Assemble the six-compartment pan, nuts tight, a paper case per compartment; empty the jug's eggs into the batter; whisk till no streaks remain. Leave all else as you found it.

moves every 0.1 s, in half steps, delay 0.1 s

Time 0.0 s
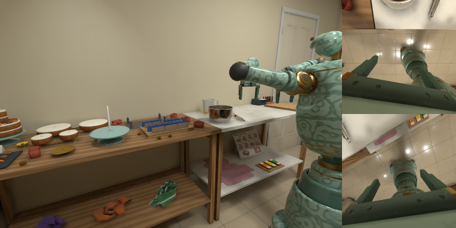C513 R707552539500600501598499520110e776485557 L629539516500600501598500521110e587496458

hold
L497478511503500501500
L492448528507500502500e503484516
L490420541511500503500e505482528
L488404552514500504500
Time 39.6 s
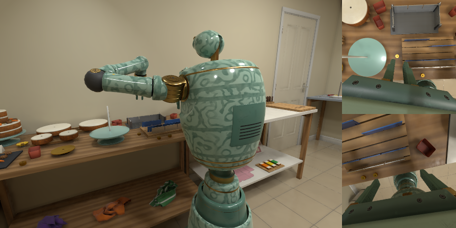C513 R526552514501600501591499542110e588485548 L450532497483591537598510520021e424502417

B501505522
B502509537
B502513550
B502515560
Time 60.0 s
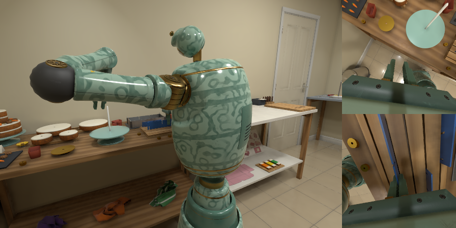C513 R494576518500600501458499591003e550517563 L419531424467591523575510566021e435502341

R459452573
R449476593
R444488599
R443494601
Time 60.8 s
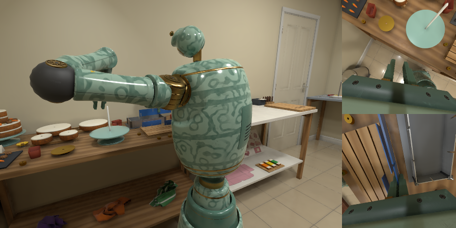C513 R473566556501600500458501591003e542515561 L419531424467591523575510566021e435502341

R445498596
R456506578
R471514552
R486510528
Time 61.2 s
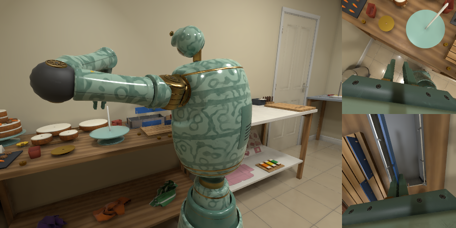C513 R462567575502600500458501591003e530516556 L419531424467591523575510566021e435502341

R497504509
R500500500
hold
hold
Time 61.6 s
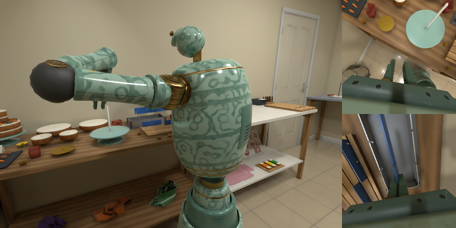C513 R461568577501600501458500591003e529517555 L419531424467591523575510566021e435502341

hold
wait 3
R470504485498500501500
R437510470
R434518467499500498500
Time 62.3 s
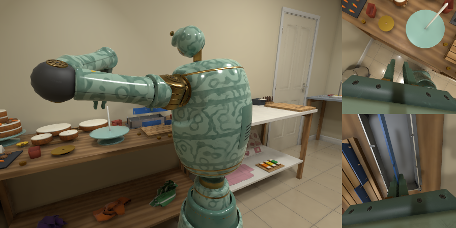C513 R455569574501600499458501591003e522517551 L419531424467591523575510566021e435502341

R449522475
R475514487
R494504496
hold
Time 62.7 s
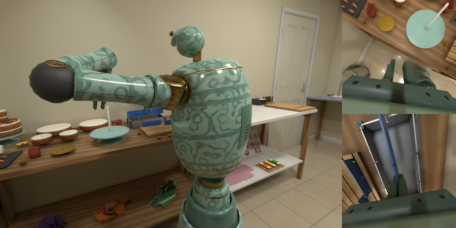C513 R448573571502600500458501591003e514518544 L419531424467591523575510566021e435502341

hold
hold
hold
hold
R500504500
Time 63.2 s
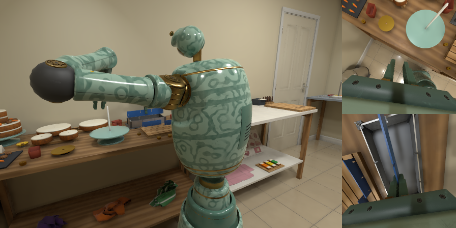C513 R448573571502600500458501591003e514518544 L419531424467591523575510566021e435502341

R500512500
R500518500
R502520499
R502520499
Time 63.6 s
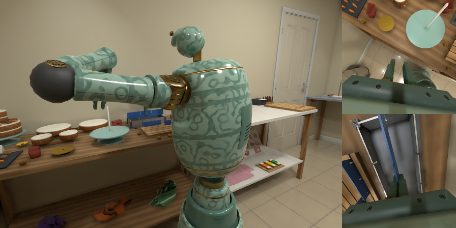C513 R448577571502600499458501591003e514520544 L419531424467591523575510566021e435502341

R502520499
R502522499
R501524502
R501520502
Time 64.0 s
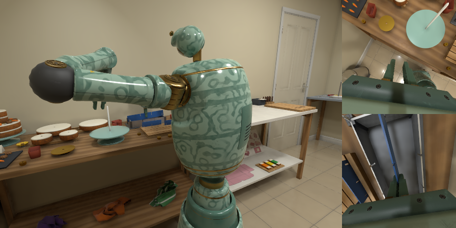C513 R448581571502600500458501591003e513523543 L419532424467591523575510566021e435502341

R502514499
R504514499
R503512501
R503506501
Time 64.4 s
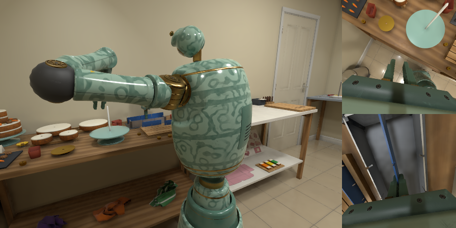C513 R448584571501600499458501591003e513524542 L419531424467591523575510566021e435502341

hold
hold
hold
R503514501
R503526501
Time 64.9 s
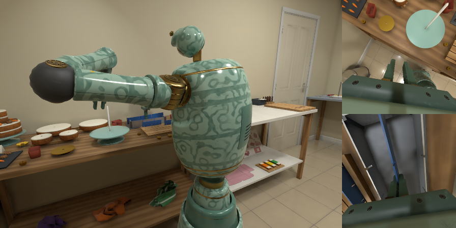C513 R448585571502600500458501591003e513525542 L419531424467591523575510566021e435502341

R503528501
R503518501
R503512501
hold
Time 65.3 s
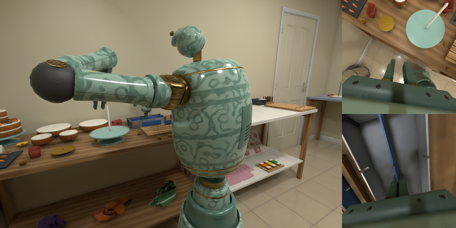C513 R448589571500600499458501591003e513527541 L419531424467591523575510566021e435502341

hold
hold
R502504499
R502500499501500497519
hold
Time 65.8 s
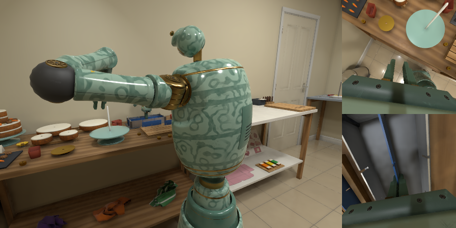C513 R448589571500600499458501591003e513527542 L419532424467591523575510566021e435502341

hold
hold
R500492500
R500462500
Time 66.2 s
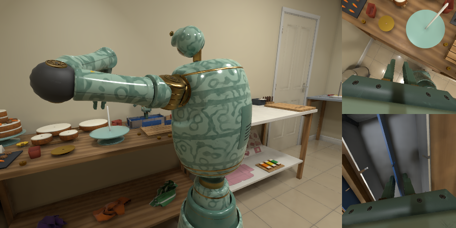C513 R448589571501600499458501591022e513526542 L419531424467591523575510566021e435502341

R506430498
R530426490
R556438479500500500504
R582460473e600482568
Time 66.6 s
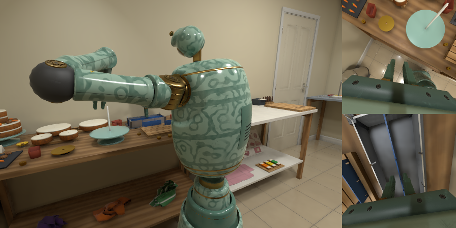C513 R452576569501600500458500591023e523522551 L419532424467591523575510566021e435502341

R602480464
R613492459
R615494458
R615496460497500499500
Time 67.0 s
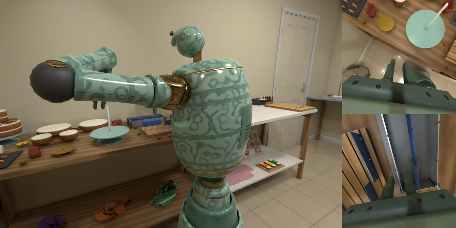C513 R473572562500600501458499591026e548519562 L419531424467591523575510566021e435502341

R615496460
R615496458
R613496459499500498500
R596504464
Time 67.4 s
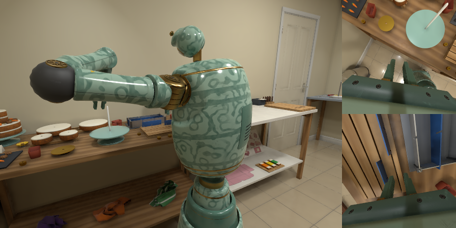C513 R498571553500600501458499591026e572517565 L419531424467591523575510566021e435502341

R570516475499500498500
R540516487
hold
hold
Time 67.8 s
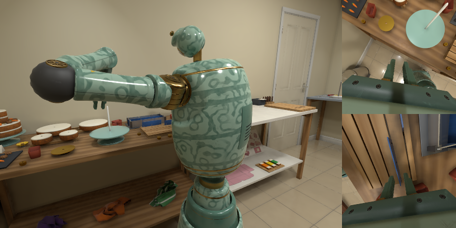C513 R510573548500600501458499591026e581518564 L419531424467591523575510566021e435502341

hold
hold
hold
hold
R502524499
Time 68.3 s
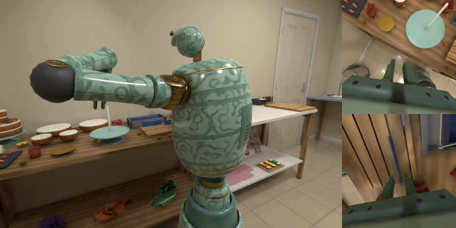C513 R510573548500600501458500591026e580518564 L419531424467591523575510566021e435502341

R504546499
R502550499
R500544500
R500540500
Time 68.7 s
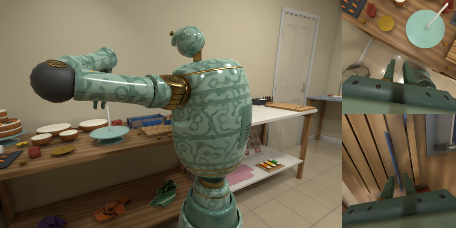C513 R511583548501600500458500591026e580522563 L419531424467591523575510566021e435502341

R502536499
R502522499
hold
hold
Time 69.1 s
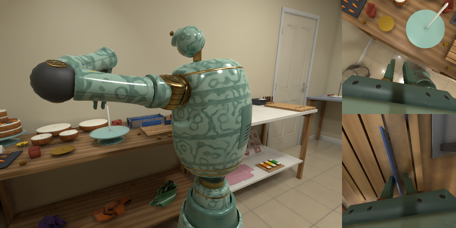C513 R511589548500600501458500591026e580524563 L419531424467591523575510566021e435502341

R500498500500500500474
hold
hold
R502500499
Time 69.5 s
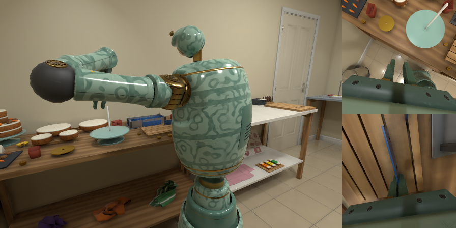C513 R511588548500600500458500591002e580523563 L419531424467591523575510566021e435502341

hold
hold
R502476499
R500448500
R496418499502504499500
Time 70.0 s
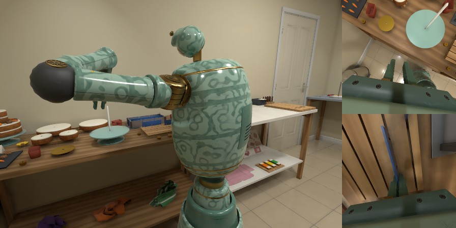C513 R511583548500600501458500591002e581522563 L419531424467591523575510566021e435502341

R486406502500514500500
R453428518499544498500
R418460533499574498500
R396484543500592500500
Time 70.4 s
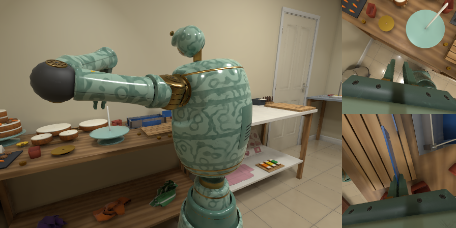C513 R504569551501600501480500598002e571516565 L419531424467591523575510566021e435502341

R387490546500602500500
R387492546500604500500
R389494545503602501500
R396496543503596501500
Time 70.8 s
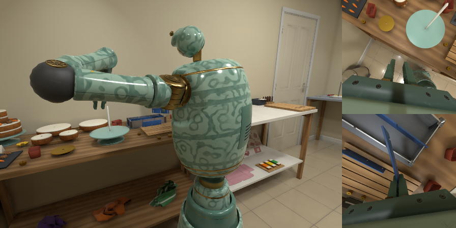C513 R480567561503600499553499585002e547512562 L419531424467591523575510566021e435502341

R409498536503584501500
R437516525503560501500
R465532514503534503500
R485526507
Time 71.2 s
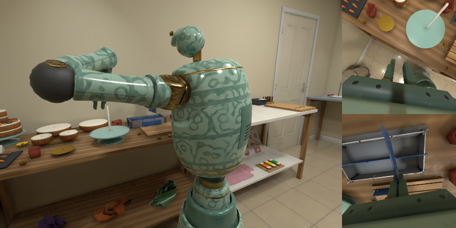C513 R463569568502600499589498545002e532512557 L419532424467591523575510566021e435502341

R497510503501504502500
hold
hold
hold
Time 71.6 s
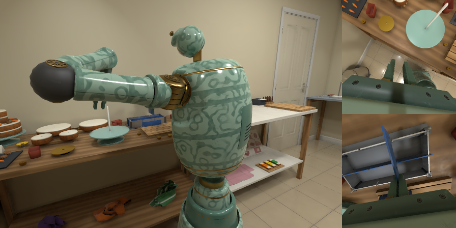C513 R462571569501600500591499542002e532513557 L419531424467591523575510566021e435502341

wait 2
R503510501
R504522501
R504526501502498499500
R503522501
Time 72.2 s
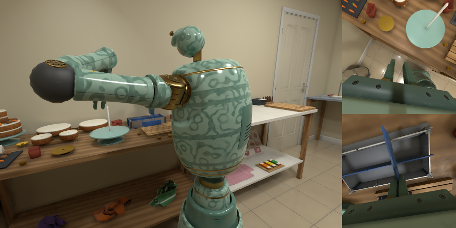C513 R462575569502600500591499542002e532515557 L419531424467591523575510566021e435502341

R500520500500500500500
R500522500
R502522499
R502518499
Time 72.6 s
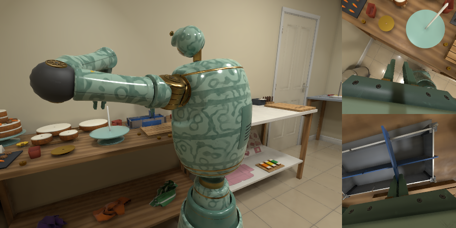C513 R462580569502600500591498542002e532518556 L419531424467591523575510566021e435502341

R502516499
R500514500
R500512500
R502512499
